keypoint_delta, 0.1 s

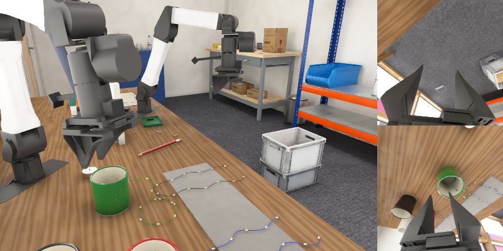R -190 233 451, 11 99 -9, 45 3 89, 38. L 112 226 1027, 3 100 0, 34 -1 94, 75. Camera 354, 0 35 94, 100 1 0

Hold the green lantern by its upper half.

R491502500504499502502499493
